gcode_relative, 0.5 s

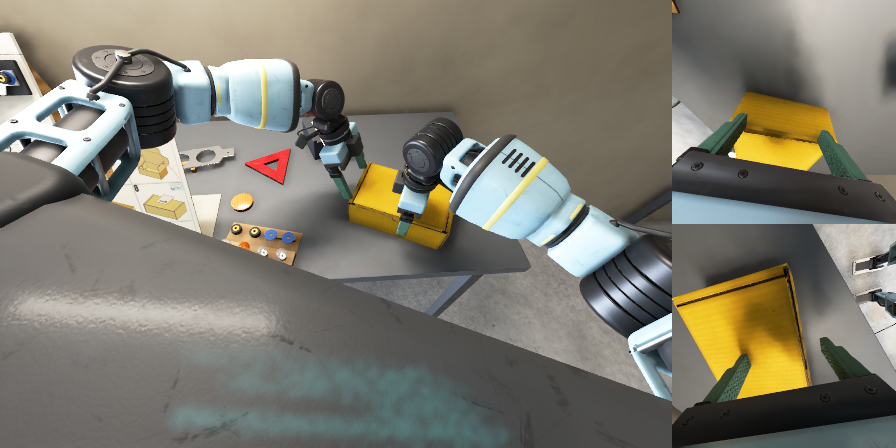R 520 4 82, 14 0 -99, -99 1 -14, 96. L 571 148 82, 0 -39 -92, 100 -2 0, 99. Base. Head 21 56. Camera 111 25 585, 52 20 -83, 35 -94 0

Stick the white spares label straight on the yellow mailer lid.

T1 G91 G1 X7.3 Y-0.7 Z63.0 A-0.3 B-12.0 C0.1 S87.7
T2 G91 G1 X1.3 Y15.8 Z55.5 A0.0 B0.0 C0.0 S98.7
